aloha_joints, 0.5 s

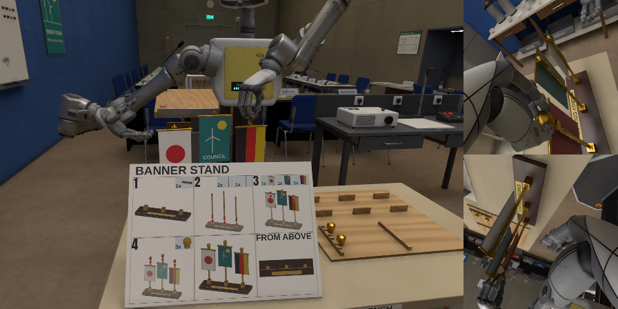R joints -10 53 20 88 -53 100 -76, 406 -427 293, 23 91 33, -10 36 -93, 104, tips 9 -10 133, 25 112 135, 7 113 135, -11 113 131. L joints 129 40 -131 128 19 -13 110, 473 -70 318, 0 0 -100, -46 89 0, 16, tips 16 -32 133, 25 -65 135, 6 -65 135, -12 -61 131. Torso joints 788. Base. Camera 1481 -293 509, -94 15 -31, 15 99 2
[2.252, 0.692, -2.282, 2.237, 0.336, -0.228, 1.912, 0.16, 0.016, -0.032, 0.133, 0.025, -0.065, 0.135, 0.006, -0.065, 0.135, -0.012, -0.061, 0.131, -0.171, 0.921, 0.353, 1.544, -0.927, 1.750, -1.331, 1.00, 0.009, -0.010, 0.133, 0.025, 0.112, 0.135, 0.007, 0.113, 0.135, -0.011, 0.113, 0.131, 0.788, 0.000, 0.000, 0.000]

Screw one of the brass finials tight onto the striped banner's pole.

[2.239, 0.688, -2.279, 2.234, 0.332, -0.234, 1.910, 0.01, 0.017, -0.051, 0.128, 0.024, -0.053, 0.131, 0.006, -0.059, 0.133, -0.012, -0.060, 0.131, -0.168, 0.922, 0.351, 1.541, -0.927, 1.751, -1.331, 1.00, 0.009, -0.010, 0.133, 0.025, 0.112, 0.135, 0.007, 0.113, 0.135, -0.011, 0.113, 0.131, 0.787, 0.000, 0.000, 0.000]
